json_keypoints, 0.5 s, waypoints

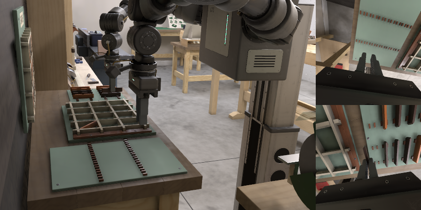R 464 -343 56, 0 0 -100, 17 -99 0, 6. L 434 271 136, 0 0 -100, 12 -99 0, 15. Camera 574 1087 437, -21 -93 -30, -98 21 4
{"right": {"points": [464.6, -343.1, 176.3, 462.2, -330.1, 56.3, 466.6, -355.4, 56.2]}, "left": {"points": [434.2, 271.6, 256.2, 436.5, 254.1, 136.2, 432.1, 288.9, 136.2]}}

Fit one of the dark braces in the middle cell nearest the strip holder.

{"right": {"points": [489.8, -140.6, 180.0, 478.5, -136.7, 60.2, 490.0, -153.0, 60.3]}, "left": {"points": [435.2, 272.8, 255.5, 437.4, 255.1, 135.6, 433.0, 289.9, 135.5]}}
